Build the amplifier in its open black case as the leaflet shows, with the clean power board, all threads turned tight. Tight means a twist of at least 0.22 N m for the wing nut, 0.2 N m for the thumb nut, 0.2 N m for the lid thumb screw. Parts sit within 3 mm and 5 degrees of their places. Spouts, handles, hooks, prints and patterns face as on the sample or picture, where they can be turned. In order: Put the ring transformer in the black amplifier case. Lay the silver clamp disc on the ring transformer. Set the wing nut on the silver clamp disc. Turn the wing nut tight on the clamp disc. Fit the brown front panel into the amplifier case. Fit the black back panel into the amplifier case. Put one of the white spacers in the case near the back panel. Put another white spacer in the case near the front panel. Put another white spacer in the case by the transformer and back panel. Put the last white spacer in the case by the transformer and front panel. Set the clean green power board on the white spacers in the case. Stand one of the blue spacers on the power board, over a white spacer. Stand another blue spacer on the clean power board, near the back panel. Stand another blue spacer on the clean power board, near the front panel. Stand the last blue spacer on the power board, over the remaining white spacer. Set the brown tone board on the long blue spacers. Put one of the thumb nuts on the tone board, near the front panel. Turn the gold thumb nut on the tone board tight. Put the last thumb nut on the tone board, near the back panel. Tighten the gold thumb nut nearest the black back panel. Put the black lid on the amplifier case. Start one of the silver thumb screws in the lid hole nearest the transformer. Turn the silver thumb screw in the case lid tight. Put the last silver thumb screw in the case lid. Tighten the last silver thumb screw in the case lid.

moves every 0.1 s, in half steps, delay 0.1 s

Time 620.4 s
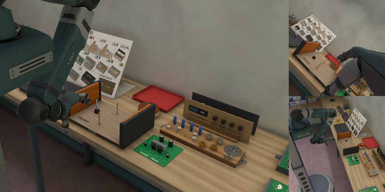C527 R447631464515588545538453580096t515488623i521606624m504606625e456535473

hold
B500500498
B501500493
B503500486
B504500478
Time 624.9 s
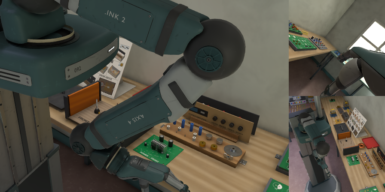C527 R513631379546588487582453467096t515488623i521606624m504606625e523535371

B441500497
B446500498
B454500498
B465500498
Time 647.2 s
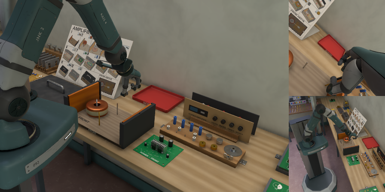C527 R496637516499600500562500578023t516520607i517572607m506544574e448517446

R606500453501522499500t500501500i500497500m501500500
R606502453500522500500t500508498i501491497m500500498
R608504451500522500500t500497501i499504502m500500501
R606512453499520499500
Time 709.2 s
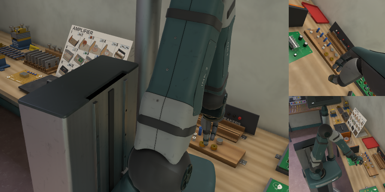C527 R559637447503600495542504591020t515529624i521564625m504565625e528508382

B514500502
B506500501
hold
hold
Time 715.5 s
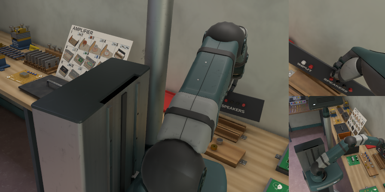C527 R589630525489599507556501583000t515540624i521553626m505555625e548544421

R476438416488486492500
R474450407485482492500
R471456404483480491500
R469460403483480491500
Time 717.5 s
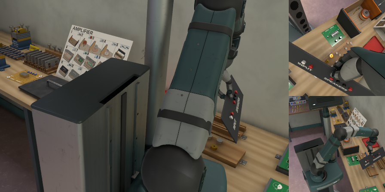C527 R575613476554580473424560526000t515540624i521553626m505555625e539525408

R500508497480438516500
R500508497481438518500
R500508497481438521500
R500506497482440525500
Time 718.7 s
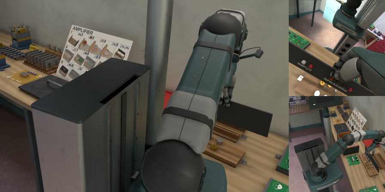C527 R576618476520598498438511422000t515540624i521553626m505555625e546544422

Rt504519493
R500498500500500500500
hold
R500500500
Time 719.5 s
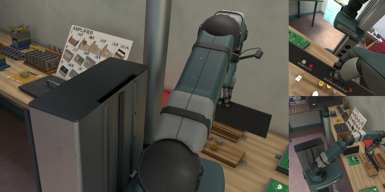C527 R574618476520598497437510423000t516540625i521553626m505555625e543544423

R497498500 B450502466
B443502462
B439502460
B437502459
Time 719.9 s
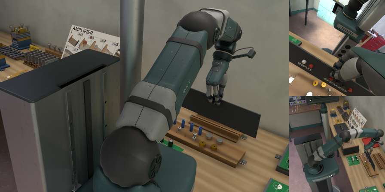C527 R565618479519598495429511430000t516540625i521553626m505555625e529544430

B438502458
B443502462
B451502467
B462501475
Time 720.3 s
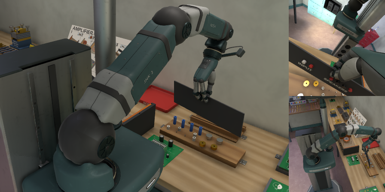C527 R557618483519598493421511439000t516540625i521553626m505555625e515544438

B475501484
R500500500 B488500493
B492500501
B485500509
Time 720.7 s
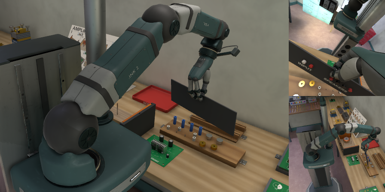C527 R554618485519598492420510441000t516540625i521553626m505555625e510544441

B472500517
B458499524
B448499529
R494498503 B441499531
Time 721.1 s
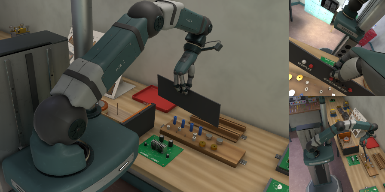C527 R536618502519598493424510436000t516540625i521553626m505555625e495544455

B438498534
B437498535
B439498532
B444499529
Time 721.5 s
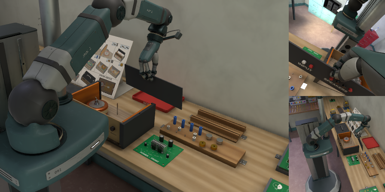C527 R503618526520598495430511429000t516540625i521553626m505555625e467544475

B453499525
B463499520
B476500513
R504498496 B490500505
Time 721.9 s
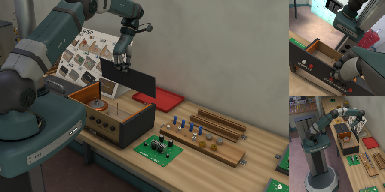C527 R481618539520598496435511425000t516540625i521553626m505555625e449544487

hold
hold
R501500499
hold
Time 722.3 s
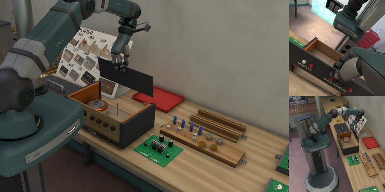C527 R482618539520598497435511425000t516540625i521553626m505555625e449544487

hold
hold
R500498500
hold
hold
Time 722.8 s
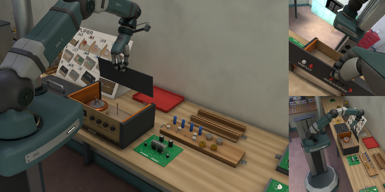C527 R482618539520598497435511425000t516540625i521553626m505555625e449544487

R500504494500496503500
R499510490498494507500
R498514489498492507500
R498514489498492507500
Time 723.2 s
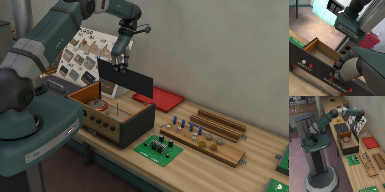C527 R482620538516599496438508422000t516540625i521553626m505555625e450544487

R497512491
R496512493499498501500
R496508493
R496502493
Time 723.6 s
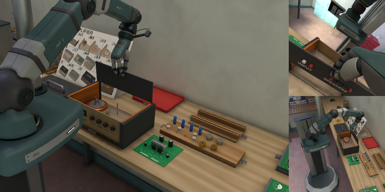C527 R481623536514599496439506421000t516540625i521553626m505555625e450544486

R496500493
R499502496
R504502502499502499500
R510502507499504499500
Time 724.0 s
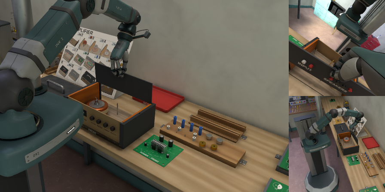C527 R481623535515599496439506421000t516540625i521553626m505555625e450544486

R511502509499504499500
R508502506499504499500
R506502503
hold
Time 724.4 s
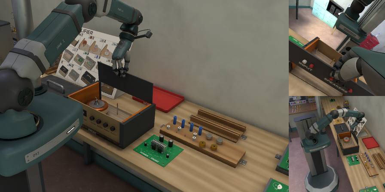C527 R482623537516599494437505423000t515540625i521553626m505555625e451547488

hold
hold
R500506497
R500512497
hold
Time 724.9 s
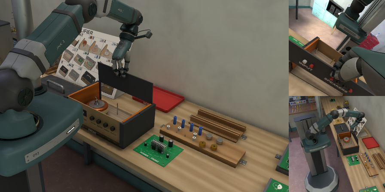C527 R482624537516599494437506423000t515540625i521553626m505554625e451547488

R500508494
R499508493
R500510494
R503512497
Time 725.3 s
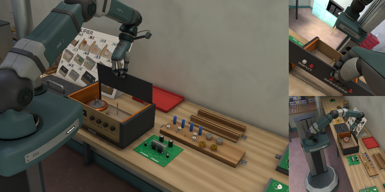C527 R482624536516599494437506423000t515540625i521553626m505554625e451546487

R504514499
hold
Rt505519492m500495498
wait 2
R507512502
R510510502
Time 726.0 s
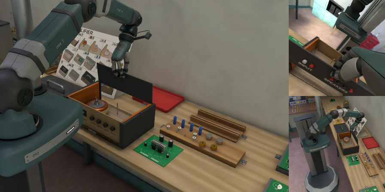C527 R482624537516599495437506423000t515540624i521553626m505554625e451547487

R508510500
R506510497500502500500
hold
hold
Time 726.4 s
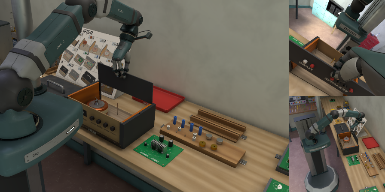C527 R483624537516599494436506423000t514540624i521553626m505555625e451547488

R506508497t507519492
R506506497
hold
hold
R502506496
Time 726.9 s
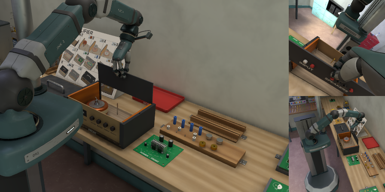C527 R483624537516599494436506423000t514540624i521553626m505555625e451547488

R500506494
R500506494
R502508496
R503510497
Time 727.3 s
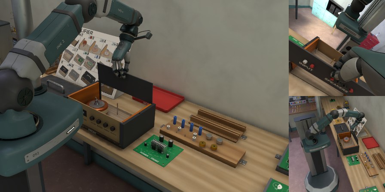C527 R482624537516599494436506423000t514540624i521553626m505555625e451547487

R503512497
Rt508519493
hold
R504512499
hold
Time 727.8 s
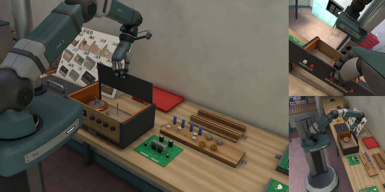C527 R482625537516599495436506423000t515540624i521553626m505554625e451547487

hold
R503506497
R501500499
R501498499
R501496499
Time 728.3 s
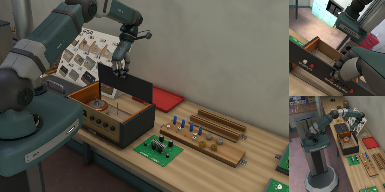C527 R482624537516599494436506423000t516540624i521553626m505554625e451547487

R500498497500498500500
hold
R500500500500500500500
hold
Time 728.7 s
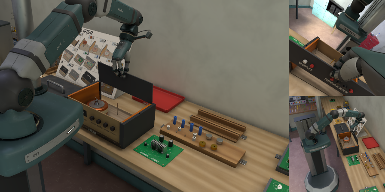C527 R482624537516599495437506423000t516540625i521553626m505554625e451546487

hold
R500502497
R500504494501498501500
R500504494
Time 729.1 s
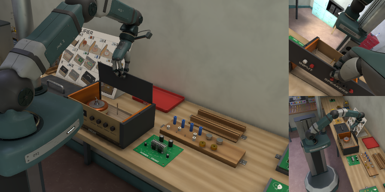C527 R482624536515599495437506422000t516540625i521553626m505554625e451546487

R502504496501498501500
R503504497
hold
hold
R501504499
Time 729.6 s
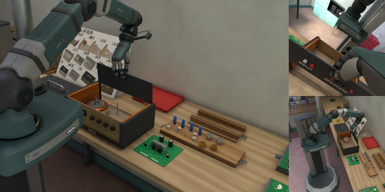C527 R482624536515599496438506422000t516540625i521553626m505554625e451546487

R500506500
hold
hold
hold
R501502499499500501500
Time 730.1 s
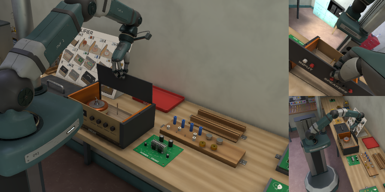C527 R482625536515599496438506422000t516540625i521553626m505554625e451546487

hold
R501504501499500501500
R503504503497500503500
R504508504494500503500
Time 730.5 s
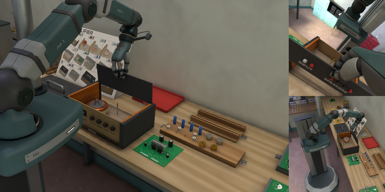C527 R482625537514599494438504422000t516540625i521553626m505554625e451548488

R507510504494500503500
R506512503494500503500
R506514500497500503500
R506516500497500503500
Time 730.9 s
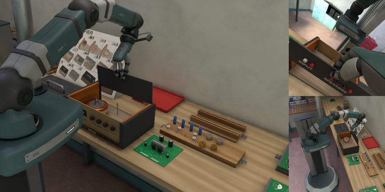C527 R482627538512599490438500421000t516540624i521553626m505554625e452553490

R506516500
R507518499497500503500
R506516497
R504516496
